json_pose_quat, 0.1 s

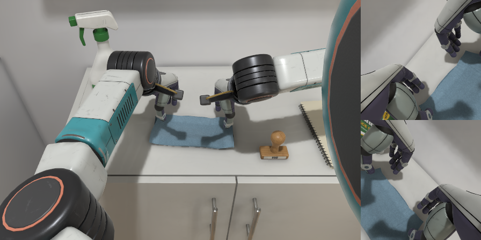R 492 -295 46, 1 -1 -100, 82 -57 2, 42, tips 15 19 122, 21 77 123, 4 75 123, -13 76 119, -28 78 107. L 604 -215 47, 1 -2 -100, -44 90 -2, 42, tips 15 -19 122, 21 -76 123, 4 -77 123, -12 -77 119, -27 -79 107. Camera 161 149 589, 52 -47 -71, -69 -72 -3
{"right": {"position": [0.492, -0.295, 0.046], "rotation": [0.008, 0.887, 0.461, 0.004], "gripper": 0.042, "thumb": [0.015, 0.019, 0.122], "index": [0.021, 0.077, 0.123], "middle": [0.004, 0.075, 0.123], "ring": [-0.013, 0.076, 0.119], "little": [-0.028, 0.078, 0.107]}, "left": {"position": [0.604, -0.215, 0.047], "rotation": [0.002, -0.224, 0.975, -0.012], "gripper": 0.042, "thumb": [0.015, -0.019, 0.122], "index": [0.021, -0.076, 0.123], "middle": [0.004, -0.077, 0.123], "ring": [-0.012, -0.077, 0.119], "little": [-0.027, -0.079, 0.107]}}

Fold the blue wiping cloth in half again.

{"right": {"position": [0.490, -0.293, 0.066], "rotation": [0.043, 0.886, 0.461, 0.021], "gripper": 0.045, "thumb": [0.015, 0.018, 0.122], "index": [0.021, 0.077, 0.122], "middle": [0.004, 0.076, 0.123], "ring": [-0.013, 0.077, 0.119], "little": [-0.028, 0.079, 0.107]}, "left": {"position": [0.601, -0.207, 0.068], "rotation": [0.011, -0.223, 0.973, -0.048], "gripper": 0.043, "middle": [0.004, -0.076, 0.123], "ring": [-0.012, -0.078, 0.119]}}
